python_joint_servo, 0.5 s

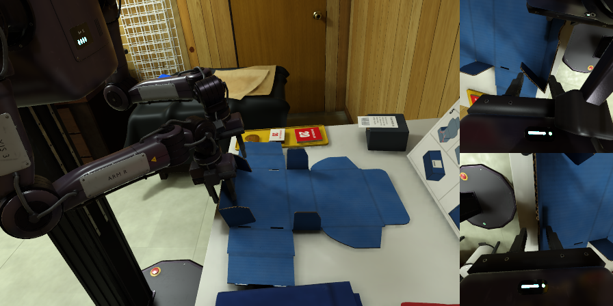R joints -5 12 -42 102 -1 -84 -46, 351 -28 861, 14 0 -99, 99 0 14, 40. L joints -10 5 -16 109 -51 -90 -19, 376 92 910, 16 -1 -99, -99 -7 -16, 52. Torso joints 885. Base. Camera 486 -655 1405, -13 83 -54, 99 6 -15
right.servo_j([-0.091, 0.212, -0.738, 1.778, -0.009, -1.463, -0.797])
right.gripper.move(0.040)
left.servo_j([-0.168, 0.082, -0.271, 1.909, -0.883, -1.567, -0.335])
left.gripper.move(0.052)
torso.move(0.885)
base.move(0.000, 0.000, 0.000)

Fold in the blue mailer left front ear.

right.servo_j([-0.101, 0.178, -0.622, 1.860, 0.104, -1.538, -0.658])
right.gripper.move(0.044)
left.servo_j([-0.041, 0.074, -0.272, 1.787, -0.633, -1.536, -0.072])
left.gripper.move(0.044)
